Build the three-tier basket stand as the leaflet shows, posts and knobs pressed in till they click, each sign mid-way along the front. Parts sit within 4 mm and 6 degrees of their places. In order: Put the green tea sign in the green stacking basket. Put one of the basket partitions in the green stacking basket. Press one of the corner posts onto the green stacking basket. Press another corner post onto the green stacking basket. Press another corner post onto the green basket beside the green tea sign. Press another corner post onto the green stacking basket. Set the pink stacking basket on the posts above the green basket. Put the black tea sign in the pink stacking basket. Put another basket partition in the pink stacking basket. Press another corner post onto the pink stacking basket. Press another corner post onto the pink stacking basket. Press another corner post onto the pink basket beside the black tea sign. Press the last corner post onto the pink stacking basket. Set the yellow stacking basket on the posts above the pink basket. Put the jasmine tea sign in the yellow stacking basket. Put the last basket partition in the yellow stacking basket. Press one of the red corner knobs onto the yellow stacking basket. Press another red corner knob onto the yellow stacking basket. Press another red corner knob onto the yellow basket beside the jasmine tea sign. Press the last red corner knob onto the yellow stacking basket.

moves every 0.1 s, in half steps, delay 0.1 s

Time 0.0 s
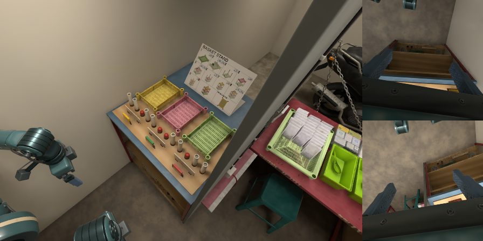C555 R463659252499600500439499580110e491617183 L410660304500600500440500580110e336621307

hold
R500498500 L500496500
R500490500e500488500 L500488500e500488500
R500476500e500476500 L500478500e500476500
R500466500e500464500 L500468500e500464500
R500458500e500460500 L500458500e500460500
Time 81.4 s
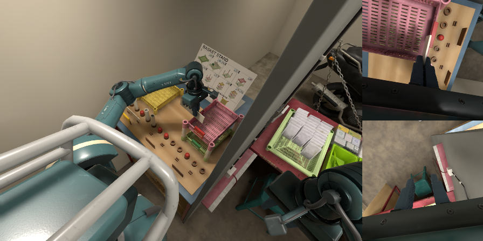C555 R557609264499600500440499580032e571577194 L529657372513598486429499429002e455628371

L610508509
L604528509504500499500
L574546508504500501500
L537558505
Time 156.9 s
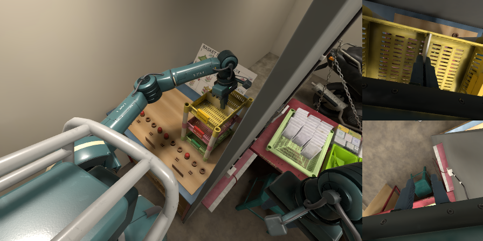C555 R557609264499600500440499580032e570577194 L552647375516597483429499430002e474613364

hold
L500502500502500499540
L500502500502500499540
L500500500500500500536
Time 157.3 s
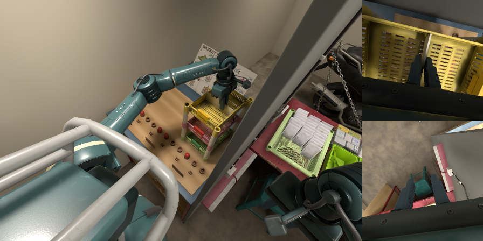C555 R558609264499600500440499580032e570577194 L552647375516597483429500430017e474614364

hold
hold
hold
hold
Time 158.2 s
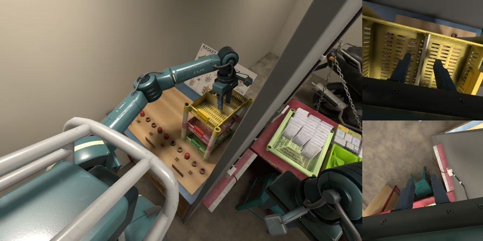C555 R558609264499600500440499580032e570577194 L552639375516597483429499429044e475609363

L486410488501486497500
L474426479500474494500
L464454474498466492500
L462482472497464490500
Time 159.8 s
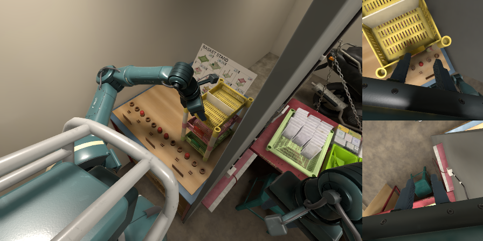C555 R558609264499600500440499580032e571577194 L525634352544589511518503402044e437614373

L470584478498470494500e463524501
L477598482498476494500e469534502
L483606487497484497500e476538497
L486608490499488496500
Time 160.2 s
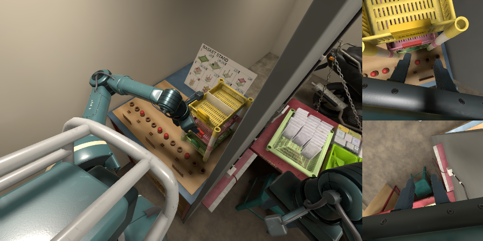C555 R557609264499600500440499580032e571577194 L520654348545588518535501407044e430620373

L491608492499490498500
L494610494499492498500
L496608495499494498500
L494608496499496498500
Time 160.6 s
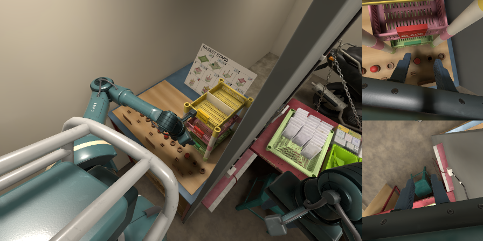C555 R558609264499600500440499580032e571577194 L518677347545587521541500409044e428629372

L497608497e498538494
L497610499497498499500e504536492
L500608500
L500604500500498500500
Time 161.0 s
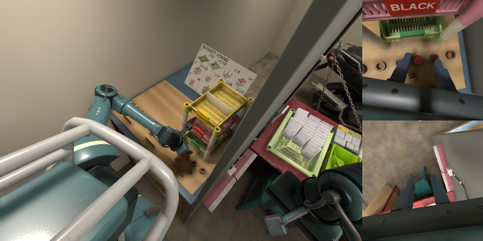C555 R558609264499600500440499580032e570577194 L517700347545587521542500409044e428637371

L499592498
L499574498
L500548500
L500522500
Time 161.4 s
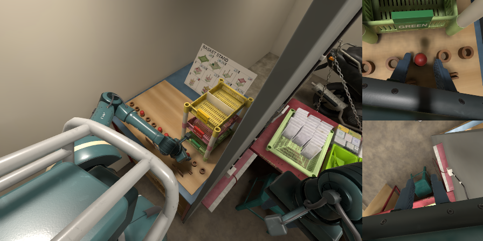C555 R558609264499600500440499580032e570577194 L517715347545587521543500410044e430644369

hold
L500500500
hold
L503502503
L509504508
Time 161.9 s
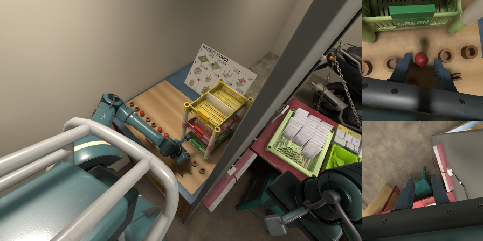C555 R557609264499600500440499580032e570577194 L517716347545587521543500410044e430645369

L511506509
hold
hold
hold
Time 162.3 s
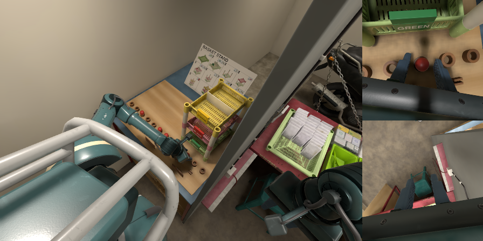C555 R557609264499600500440499580032e570577194 L519717348545587521543500410044e431645369

L500500500499500498460
L500500500499500498460
L500500500500500500460
L500498500500500500467
hold
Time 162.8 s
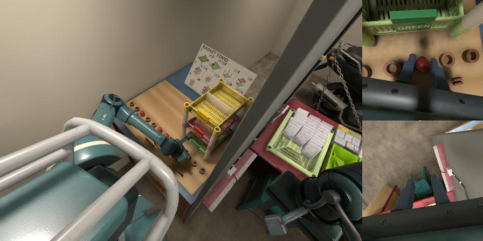C555 R557609264499600500440499580032e570577194 L519717348545587521543500410027e431645369

hold
L499484498
L495458497e496474508
L486432494e486464509
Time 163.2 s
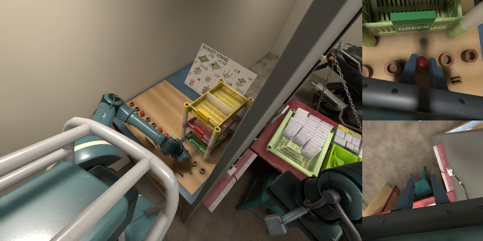C555 R558609264499600500440499580032e570577194 L519713348546586521543500410023e430643369

L470414486e473460507
L466404486e466456507
L469396489501498502500
L479394492
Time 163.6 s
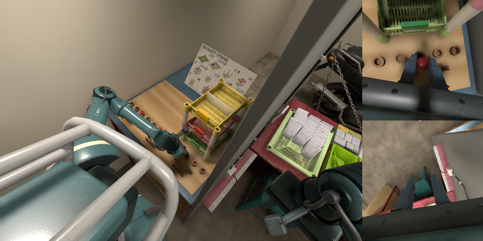C555 R557609264499600500440499580032e571577194 L513694345546586521543500410023e424634371

L488392495501498502500
L498392501
L508392504500496500500
L516394510
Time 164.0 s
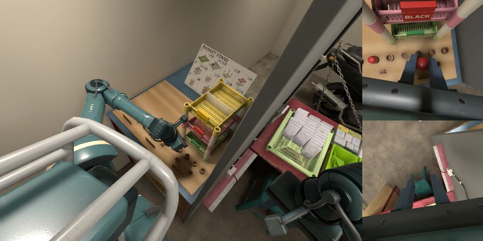C555 R557609264499600500440499580032e571577194 L512671345545587522545499411023e424626372

L525394513500496500500e532462509
L532396515501496502500e545456509
L537398518503496501500
L544400519502496499500
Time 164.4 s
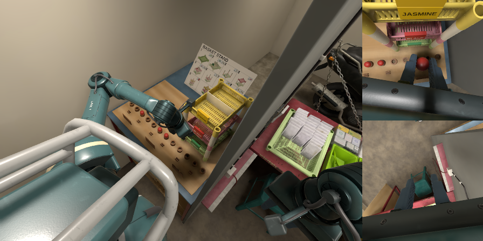C555 R557609264499600500440499580032e570577194 L518649348544587523547500412023e432618373

L547404523500494500500
L552404525500494500500
L557408526500494500500
L562410529501496497500
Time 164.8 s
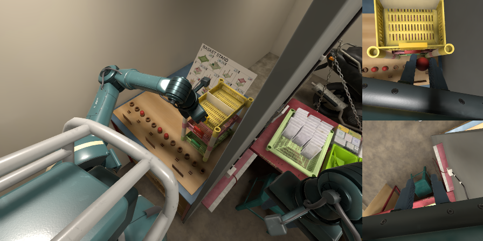C555 R558609264499600500440499580032e570577194 L529629353543587525551500414023e445610373

L564416530501496497500
L570422534502494499500
L577430538502494499500
L585446542502494499500
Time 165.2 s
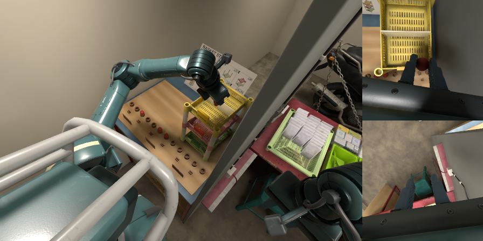C555 R557609264499600500440499580032e570577194 L543613360542587526554500416023e459602369

L591466549501494497500
L594494552499494498500
L593520554
L586546552501498497500
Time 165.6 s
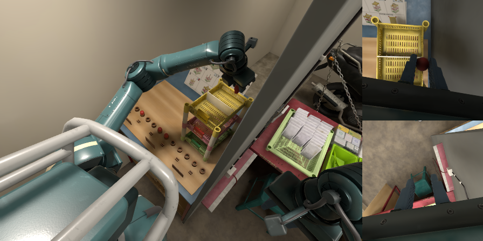C555 R557609264499600500440499580032e570577194 L561610370541587527557499418023e474598361

L578566548501498497500
L568578543
L561584539
L548580533
